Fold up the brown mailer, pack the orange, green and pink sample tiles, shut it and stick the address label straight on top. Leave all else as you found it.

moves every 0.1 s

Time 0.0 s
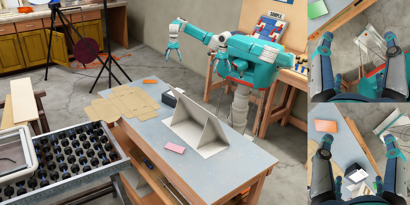C532 R531702738500600500575500433126t500427623i572500623m500572623r428500623e549660806 L608696682500600501424499565126t500573623i573500623m500427623r427500623e665653639

R501499501t500501500i499500500m500499500r501500500 L501499501
R495504502t500505500i495500500m500495500r505500500
R486513504
R475525507500501500500t500504500i496500500m500496500r504500500
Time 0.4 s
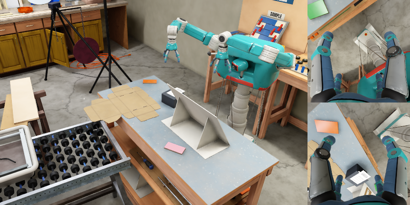C532 R526706739500600500574500433122t500432623i568500624m500568624r432500624e549661806 L608696682500600501424499565126t500573623i573500623m500427623r427500623e665654639

R465534509500502500500t500504500i497500500m500497500r503500500
R460540511499502500500t500504502i493500502m500493502r507500502
R458542511t500516503i474500503m500474503r526500503
R458542511500502501500t500503501i494500501m500494501r506500501
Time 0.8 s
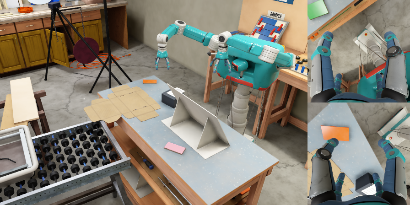C532 R509724744501600500573500431100t500441626i554500626m500554626r446500626e547666806 L608696682500600501424499565126t500573623i573500623m500427623r427500623e665654639

R459541510500502501500t500513501i479500501m500479501r521500501
R459541511t500492497i513500497m500513497r487500497
R459542511499502500500
R467537509
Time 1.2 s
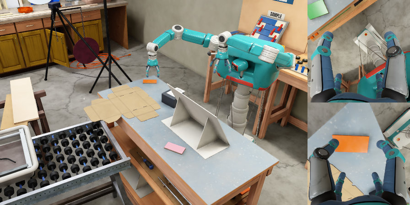C532 R491742748501600500571499429109t500437624i560500625m500560625r440500625e542674799 L608696682500600501424499565126t500573623i573500623m500427623r427500623e665653639

R478530506500501501500
R490518503
R497506502
R500500501
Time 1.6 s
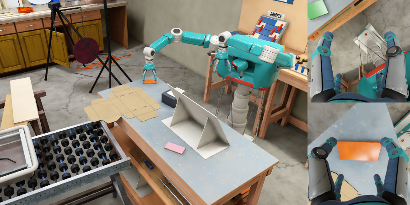C532 R487749750500600500571500429116t500435623i564500623m500564623r436500623e541679795 L608696682500600501424499565126t500573623i573500623m500427623r427500623e665653639

hold
hold
hold
R501497500
R501496500
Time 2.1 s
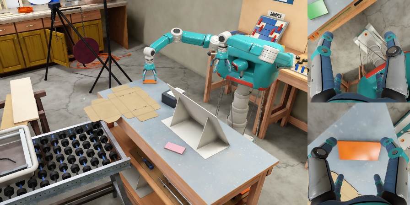C532 R487749749500600500571500429116t500435623i564500623m500564623r436500623e541679795 L608696682500600501424499565126t500573623i573500623m500427623r427500623e665654639

hold
R501498501
hold
hold
R500509506500501500500t500506500i496500500m500496500r504500500e499500499
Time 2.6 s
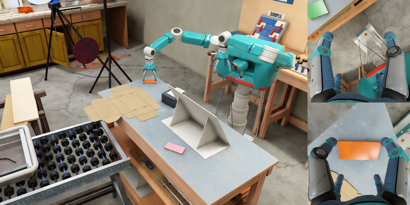C532 R487749750500600500571500429116t500435623i564500623m500564623r436500623e541678795 L608696682500600501424499565126t500573623i573500623m500427623r427500623e665654639

R500520510500502500500t500514500i489500500m500489500r511500500
R500521507i489500500m500489500r511500500
R501519503500501500500t500504500i499500500m500499500r501500500
R501512500t500502501i492500501m500492501r508500501
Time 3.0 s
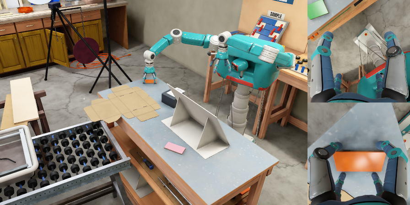C532 R487758752500600500569500428096t500447623i556500623m500556623r444500623e540681795 L608696682500600501424499565126t500573623i573500623m500427623r427500623e665653639

R501507500t500494500i497500500m500497500r503500500
R501503501t500499500i496500500
Rt500502499m500498499r503500499
Rt500504500i494500500m500495500r505500500 L499499500
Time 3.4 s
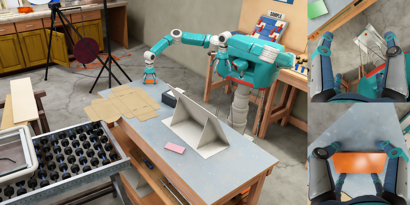C532 R487759752500600500569500428093t500446623i556500623m500552623r447500623e540681795 L608696682500600501424499565126t500573623i573500623m500427623r427500623e665653639

Rt500514500i479500500m500480499r520500499
Rt500523498i464500495m500467494r534500495
R500501501t500526496i461500492m500464491r537500492
R499500500m500471492r529500492
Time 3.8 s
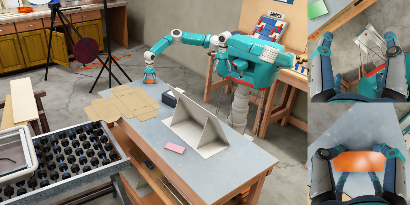C532 R487759752500600500569500428074t500454623i547500623m500541623r458500623e540681795 L608696682500600501424499565126t500573623i573500623m500427623r427500623e665653639

R499499500
hold
R500499500
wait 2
R501486500
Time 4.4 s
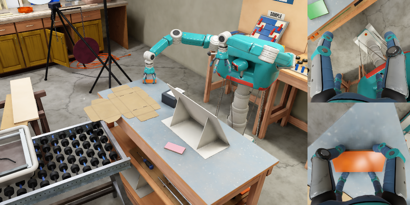C532 R487758752500600501569500428074t500454623i547500623m500541623r458500623e540681794 L608696682500600501424499565126t500573623i573500623m500427623r427500623e665653639

R502471503499498500500
R506460515499489500500
R513458530500478500500
R518466542500469501500
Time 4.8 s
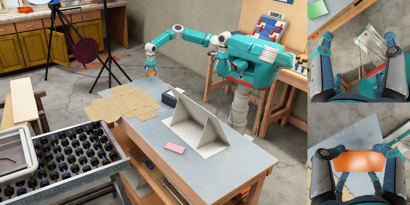C532 R490743760500600500583500445074t500454623i547500623m500541623r458500623e544674803 L608696682500600501424499565126t500573623i573500623m500427623r427500623e665653639

R522478548500463501500
R523485549500461500500
R522486549500461500500
R522487550500461500500
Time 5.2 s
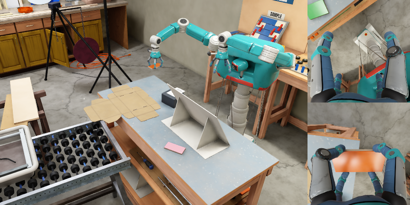C532 R500736781500600500600500499074t500454623i547500623m500541623r458500623e555667821 L608696682500600501424499565126t500573623i573500623m500427623r427500623e665653639

R523486550500461500500
R522487550500461500500
R521487548500461500500e534490526
R518489539500469500500e528495520
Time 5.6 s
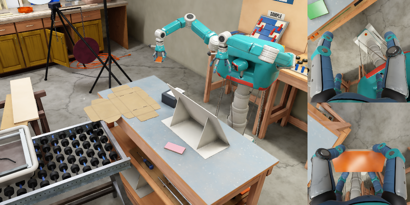C532 R509731802500600499585500553074t500454623i547500623m500541623r458500623e570661834 L608696682500600501424499565126t500573623i573500623m500427623r427500623e665653639

R513492528500478500500
R507496515501488500500
hold
R500498500500499500500i468499492m501472492r528499492
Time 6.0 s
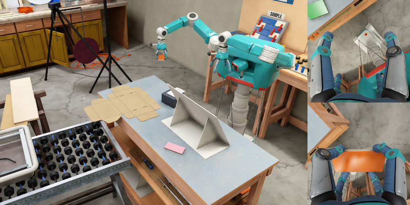C532 R512730808500600500576500565074t500454623i547500623m500541623r458500623e576659837 L608696682500600501424499565126t500573623i573500623m500427623r427500623e665654639

Ri468499492m501472492r528499492
Ri468499492m501472492r528499492
Ri468499492m501472492r528499492
R500495500i468499492m501472492r528499492e499493498 L501495501e500497500
R500490500i468498492m501472492r528498492e499483496 L501489501e500493500
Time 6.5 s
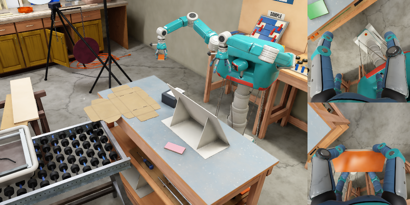C532 R512729807500600500576500565074t500454623i547500623m500541623r458500623e576658837 L608696682500600501424499565126t500573623i573500623m500427623r427500623e665653639

R501483501i468498492m501472492r528498492e499475495 L501483501e500487500
R501478500i468498492m501472492r528498492e499472495 L501478500e500482501
R500473500i468498492m501472492r528498492e500471496 L500473500e501479502
R501474500i468498492m501472492r528498492e500473497 L500475500e500480502
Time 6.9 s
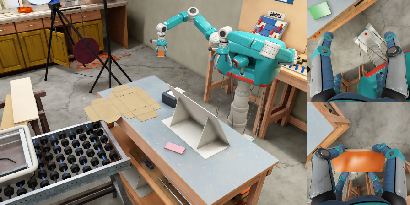C532 R512721807500600500576500565074t500454623i547500623m500541623r458500623e575647835 L608687682500600501424499565126t500573623i573500623m500427623r427500623e665646640

R501477501i468498492m501472492r528498492e500474497 L501478501e500480501
R501479501i468498492m501472492r528498492e499476498 L501479501e500481500
R501477500i468498492m501472492r528498492e499476498 L501477500e500480500
R500476500i468498492m501472492r528498492e499475497 L500476500e500479501
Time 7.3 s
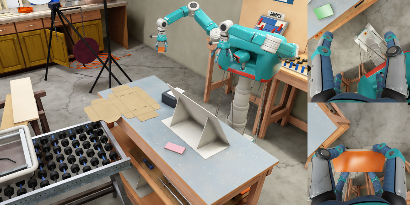C532 R512711807500600500576500565074t500454623i547500623m500541623r458500623e576636834 L608677682500600501424499565126t500573623i573500623m500427623r427500623e665637640

R501478501i468498492m501472492r528498492e499476497 L500478500e500480501
R501479501i468498492m501472492r528498492e500477498 L501479501e500481500
R501478500i468498492m501472492r528498492e499477498 L501479501e500481500
R500478500i468498492m501472492r528498492e499476497 L501479500e500481500
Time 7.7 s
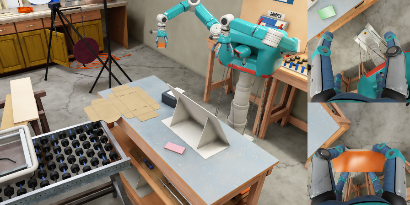C532 R512702808500600500576500565074t500454623i547500623m500541623r458500623e576625833 L608668682500600501424499565126t500573623i573500623m500427623r427500623e666628640

R500478500i468498492m501472492r528498492e499476497 L500479500e500481500
R501479501i468498492m502472492r528498492e499477497 L500479500e500481500
R501479501i468498492m502472492r528498492e499476497 L501479501e500481500
R501482500i468498492m502472492r528498492e498476496 L501482501e500482499
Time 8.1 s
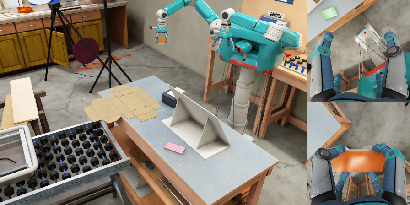C532 R512693808500600500576500565074t500454623i547500623m500541623r458500623e575615832 L608659682500600501424499565126t500573623i573500623m500427623r427500623e666619640

R500487500i468498492m502472492r528498492e497480496 L501488500e499487498
Ri468498492m502472492r528498492e497488496 L500494500
Ri468497492m502472492r528497492
Ri468497492m502472492r528497492
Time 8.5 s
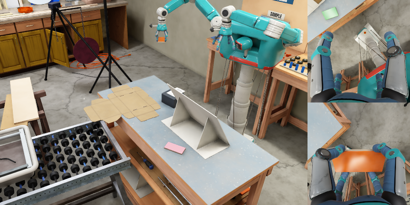C532 R511690807500600500576500565074t500454623i547500623m500541623r458500623e574609830 L608657682500600501424499565126t500573623i573500623m500427623r427500623e665616640

R501497501i468497492m502472492r528497492
Ri468497492m502472492r528497492
Ri468497492m502472492r528497492
Ri468497492m502472492r528497492 B501500504
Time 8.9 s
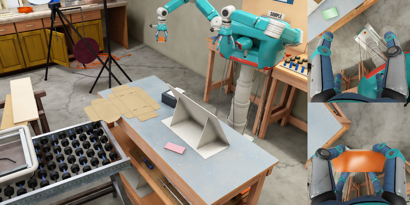C532 R512690807500600500576500565074t500454623i547500623m500541623r458500623e575609830 L608656682500600501424499565126t500573623i573500623m500427623r427500623e665616640

Ri468497492m502472492r528497492 B504500511
Ri468497492m502472492r528497492 B507500521
R500498499500500499500i468497492m502472492r528497492 L501499499 B510501530
R500498498i468497492m502472492r528497492 B513501538
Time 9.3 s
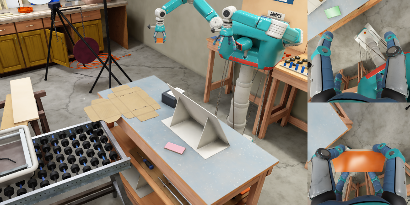C532 R506690797500600500572500569074t500454623i547500623m500541623r458500623e568609823 L609656677500600500421499562126t500573623i573500623m500427623r427500623e668616637

Ri468497492m502472492r528497492 B515502544
R499499498i468497492m502472492r528497492 B518503550
Ri468497492m502472492r528497492 B520504555
Ri468497492m502472492r528497492 B523505557
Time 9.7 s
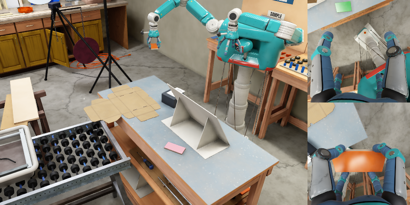C532 R494690763501600500560500580074t500454623i547500623m500541623r458500623e550610799 L615656661500600500412499548126t500573623i573500623m500427623r427500623e679616632

Ri468497492m502472492r528497492 B524506560
Ri468497492m502472492r528497492 L501499499 B526508560
Ri468497492m502472492r528497492 B528509560
Ri468497492m502472492r528497492 B529511559
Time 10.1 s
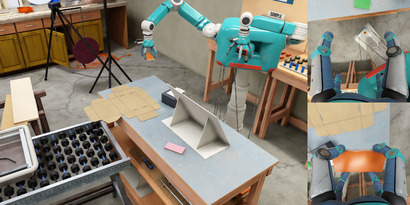C532 R485690712501600500540500591074t500454623i547500623m500541623r458500623e532610760 L626656641500600500404499527126t500573623i573500623m500427623r427500623e696616627

Ri468497492m502472492r528497492 B530512562
R501498499i468497492m502472492r528497492 B530514563
Ri468497492m502472492r528497492 B531516564
Ri468496492m502472492r528496492 L501499499 B530517562
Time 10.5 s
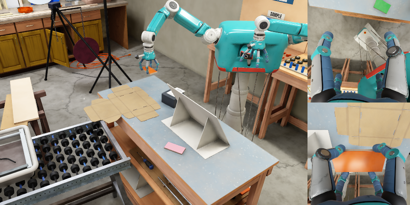C532 R488690657501600500517500598074t500454623i547500623m500541623r458500623e522609714 L643656621499600500400499503126t500573623i573500623m500427623r427500623e714616624

Ri468496492m502472493r528496493 B530519561
Ri467496492m502472493r528496493 B529520557
Ri467496492m502472493r528496493 B527522554
Ri467496492m502472492r528496492 B525524550
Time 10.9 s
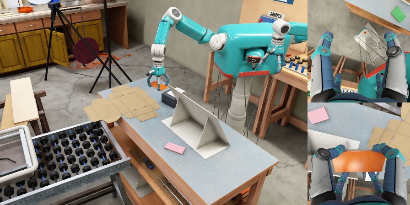C532 R504690605500600501494499600074t500454623i546500623m500542623r458500623e523609669 L662656606499600500402499480126t500573623i573500623m500427623r427500623e730616625

Ri468496492m502472492r528496492 B523526544
R500499502i468496492m502472493r528496493 B521527538
Ri468496492m502472493r528496493 B518529531
Ri467496492m502472493r528496493 B515530524
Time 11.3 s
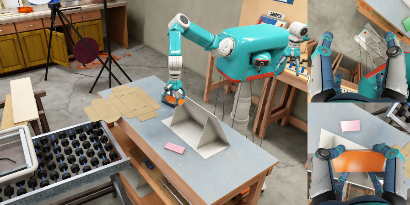C532 R524690568500600501476500597074t500454623i546500623m500542623r458500623e531609634 L679656597499600500407499463126t500573623i573500623m500427623r427500623e743616628

Rt500521495i467496491m502472492r528496492 B512532517
Ri467496491m502472492r528496492 B508533509
R499498502i467496491m502472492r528496492 B505534502
Rt500521496i468496492m502472492r528496492 B502535493
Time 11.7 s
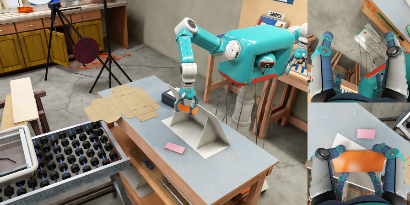C532 R537690549500600501467499594074t500455623i546500623m500542623r458500623e538609616 L689657592499600500411499454126t500573623i573500623m500427623r427500623e749616631

Ri468496492m502472492r528496492
Ri468496492m502472492r528496492
Ri467496492m502472492r528496492
Ri467496492m502472492r528496492
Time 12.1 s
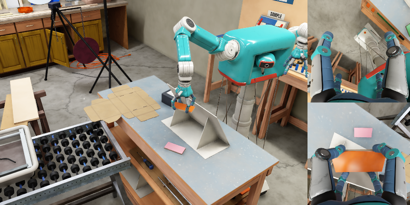C532 R532690554500600500471500596074t500455623i546500623m500542623r458500623e537609620 L686656592499600500410499457126t500573623i573500623m500427623r427500623e748616627

Ri467496492m502472492r528496492
Ri467496492m502472492r528496492
Ri467496492m502472492r528496492
Ri467496492m502472492r528496492
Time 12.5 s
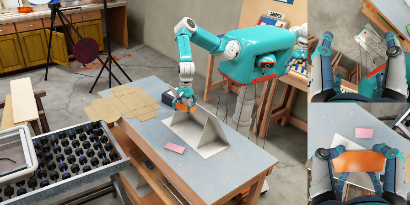C532 R534690552500600501470499595074t500455623i546500623m500542623r458500623e537609619 L687656591499600500410499456126t500573623i573500623m500427623r427500623e748616628

Ri467496492m502472492r528496492
Ri467496492m503472492r528496492
R499500500i467496492m503472493r528496493 B500500500
R493508500i467496492m503473493r528496493
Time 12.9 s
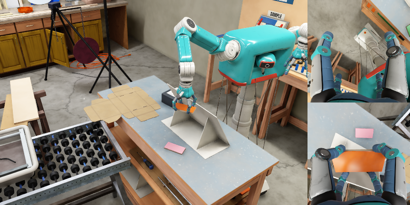C532 R533690553500600500470500595074t500455623i546500623m500542623r458500623e537609619 L687656591499600500410499457126t500573623i573500623m500427623r427500623e748616626

R485518498500501500500i467496492m503473492r528496492
R483533497i467496492m503472492r528496492 L500499502
R482543499499501500500i467496492m503472492r528496492
R486551499499502500500i467496492m503472492r528496492
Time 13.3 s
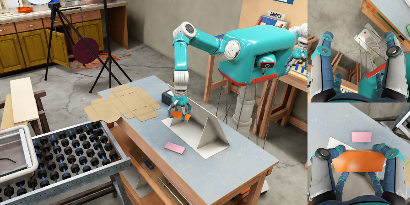C532 R527704552500600500471500596074t500455623i546500623m500542623r458500623e535615614 L687656592499600500410499457126t500573623i573500623m500427623r427500623e749616627

R493553499i467496492m503473493r528496493
R498554500i467496492m503473493r528496493 L500499499
R499553501i467496492m503473492r528496492
R498553503i467496492m503472492r528496492 L498498502
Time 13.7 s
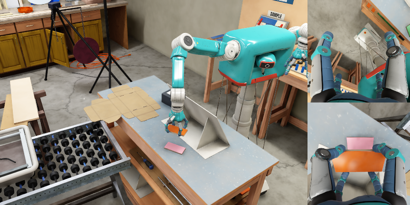C532 R525728551500600500472500596074t500455623i546500623m500542623r458500623e534628606 L687656592499600500410499456126t500573623i573500623m500427623r427500623e748616628

R499551502i467496492m503473492r528496492
R500542501i467496492m503473493r528496493
R501529500i467496492m503473493r528496493
R500514501i467496492m503473493r528496493
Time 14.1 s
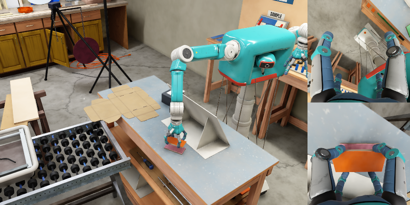C532 R524747551500600500472500596074t500455623i546500623m500542623r458500623e533640600 L687656592499600500410499456126t500573623i573500623m500427623r427500623e748616628

R500503501i467496492m503473492r528496492
Ri467496492m503473492r528496492
Ri467496492m503473493r528496493 L500499501
R500500501i467496492m503473493r528496493
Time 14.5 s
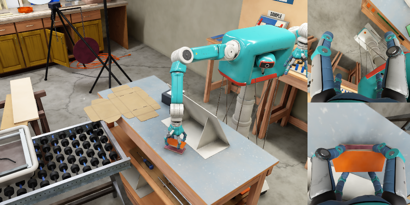C532 R524748552500600500472500596074t500455623i546500623m500542623r458500623e533641600 L687656592499600500410499456126t500573623i573500623m500427623r427500623e748616628

R500508502500501500500i467496492m503473493r528496493
R499517504i467496491m503473492r528496492
R499517503i467496491m503473492r528496492
R500513501i467496492m503473493r528496493
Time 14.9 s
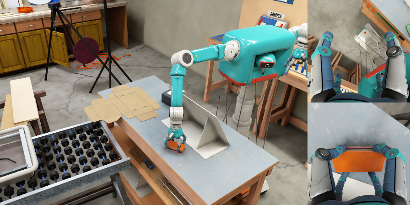C532 R524754552500600500472500596074t500455623i546500623m500542623r458500623e534646599 L687656592499600500410499456126t500573623i573500623m500427623r427500623e748616628

R500507500i467496492m503473493r528496493
R500504501i467496492m503473493r528496493
Ri467496492m503473493r528496492
Ri467496492m503473493r528496493
